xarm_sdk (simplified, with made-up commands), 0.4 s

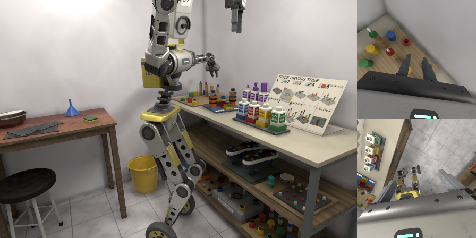R 407 -225 1295, 0 0 -100, 0 -100 0, 110. L 83 812 993, 6 61 -79, 100 -10 0, 30. Base. Camera 542 -1181 1231, -36 88 -30, 93 37 -4
right.set_servo_cartesian([407.1, -224.9, 1294.8, -180.0, 0.0, 0.0])
right.set_gripper_position(850)
left.set_servo_cartesian([82.7, 811.6, 992.8, 179.9, -38.2, 84.4])
left.set_gripper_position(231)
base.move(0.0, 0.0, 0.0)

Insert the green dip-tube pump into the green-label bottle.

left.set_servo_cartesian([-4.2, 869.3, 984.2, 180.1, -39.3, 89.8])
